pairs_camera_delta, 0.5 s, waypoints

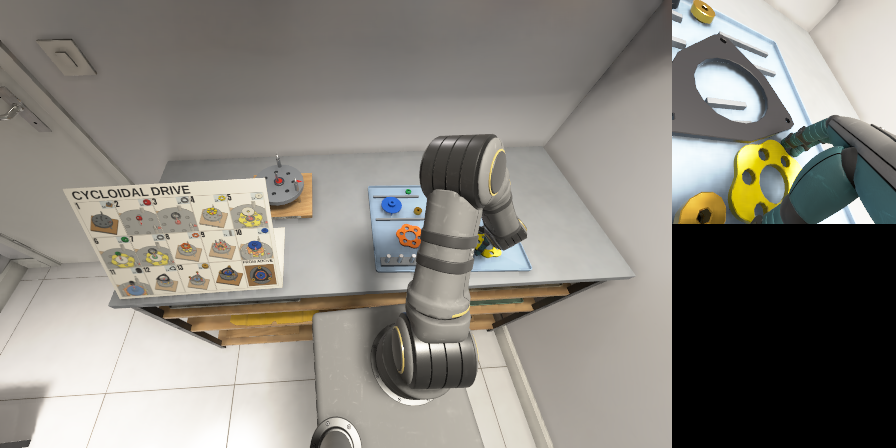R 441 57 771, 0 55 84, 79 -51 33, 81, tips 12 -8 104, 20 86 105, 6 87 105. Base. Head -6 57. Camera 690, 0 -55 -83

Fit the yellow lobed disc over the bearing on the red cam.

position x=+0 y=+0 z=+0 rotation rx=-0.6 ry=+0.2 rz=+0.5 grip=-11 thumb thumb_x=+0 thumb_y=+7 thumb_z=+0 index index_x=+0 index_y=-4 index_z=+0 middle middle_x=+0 middle_y=-7 middle_z=+0 | base forward=+0 left=+0 turn_left=+0.0
